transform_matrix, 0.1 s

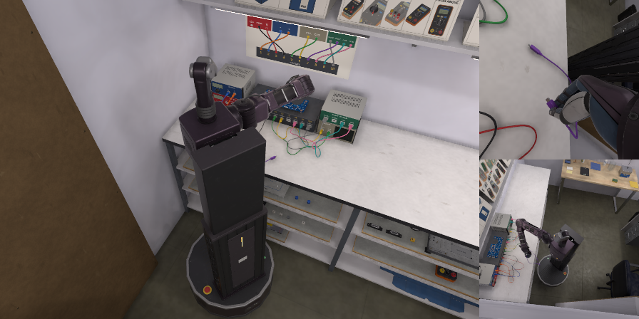R 254 -287 897, 54 5 -84, -83 21 -52, 2, tips 15 31 104, 15 48 106, 4 45 106, -10 38 102, -23 40 91. Base. Camera -767 311 2125, 58 -31 -76, -50 -86 -3
matrix: -0.155 -0.828 0.538 0.254 -0.976 0.213 0.046 -0.287 -0.153 -0.518 -0.842 0.897; gripper: 0.002; thumb: 0.015 0.031 0.104; index: 0.015 0.048 0.106; middle: 0.004 0.045 0.106; ring: -0.010 0.038 0.102; little: -0.023 0.040 0.091
base: 0.000 0.000 0.000

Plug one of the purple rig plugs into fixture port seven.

matrix: -0.158 -0.697 0.699 0.247 -0.937 0.330 0.117 -0.333 -0.312 -0.636 -0.706 0.872; gripper: 0.000; thumb: 0.016 0.055 0.093; index: 0.017 0.030 0.099; middle: 0.004 0.037 0.102; ring: -0.010 0.038 0.103
